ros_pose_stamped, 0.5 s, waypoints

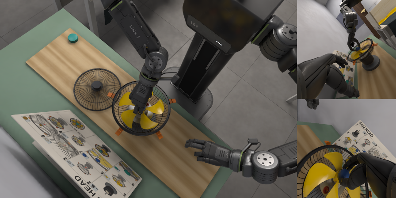R 467 -6 174, -2 0 -100, 97 24 -2, 22, tips 13 22 104, 20 57 105, 5 58 105, -9 36 47, -18 35 43. L 467 237 212, 14 -36 -92, -32 86 -39, 70, tips 13 2 105, 20 -80 105, 5 -80 106, -8 -34 55, -18 -33 50. Base. Camera 721 147 947, -35 -18 -92, -66 74 10
right_pose: {position: {x: 0.4674, y: -0.0064, z: 0.1736}, orientation: {x: -0.618, y: -0.786, z: 0.005, w: 0.007}}
right_gripper: {position: 0.0224}
right_thumb: {thumb_x: 0.0131, thumb_y: 0.0222, thumb_z: 0.1042}
right_index: {index_x: 0.0202, index_y: 0.0567, index_z: 0.1049}
right_middle: {middle_x: 0.0055, middle_y: 0.0577, middle_z: 0.1049}
right_ring: {ring_x: -0.0089, ring_y: 0.0362, ring_z: 0.0467}
right_little: {little_x: -0.0181, little_y: 0.0347, little_z: 0.0426}
left_pose: {position: {x: 0.4671, y: 0.2371, z: 0.2121}, orientation: {x: -0.174, y: 0.964, z: -0.195, w: 0.040}}
left_gripper: {position: 0.0696}
left_thumb: {thumb_x: 0.0131, thumb_y: 0.0019, thumb_z: 0.1047}
left_index: {index_x: 0.0200, index_y: -0.0803, index_z: 0.1055}
left_middle: {middle_x: 0.0054, middle_y: -0.0803, middle_z: 0.1055}
left_ring: {ring_x: -0.0081, ring_y: -0.0335, ring_z: 0.0553}
left_little: {little_x: -0.0178, little_y: -0.0332, little_z: 0.0496}
base: {forward: 0.0000, left: 0.0000, turn_left: 0.000}

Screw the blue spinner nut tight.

right_pose: {position: {x: 0.4680, y: -0.0069, z: 0.1736}, orientation: {x: -0.909, y: -0.416, z: 0.001, w: 0.001}}
right_gripper: {position: 0.0077}
right_thumb: {thumb_x: 0.0145, thumb_y: 0.0433, thumb_z: 0.0974}
right_index: {index_x: 0.0185, index_y: 0.0477, index_z: 0.1027}
right_middle: {middle_x: 0.0044, middle_y: 0.0490, middle_z: 0.1016}
right_ring: {ring_x: -0.0087, ring_y: 0.0360, ring_z: 0.0467}
right_little: {little_x: -0.0177, little_y: 0.0347, little_z: 0.0426}
left_pose: {position: {x: 0.4678, y: 0.2372, z: 0.2117}, orientation: {x: -0.174, y: 0.965, z: -0.195, w: 0.039}}
left_gripper: {position: 0.0695}
left_thumb: {thumb_x: 0.0133, thumb_y: 0.0015, thumb_z: 0.1048}
left_index: {index_x: 0.0200, index_y: -0.0800, index_z: 0.1055}
left_middle: {middle_x: 0.0053, middle_y: -0.0798, middle_z: 0.1056}
left_ring: {ring_x: -0.0081, ring_y: -0.0335, ring_z: 0.0550}
left_little: {little_x: -0.0174, little_y: -0.0333, little_z: 0.0490}
base: {forward: 0.0001, left: 0.0000, turn_left: 0.000}
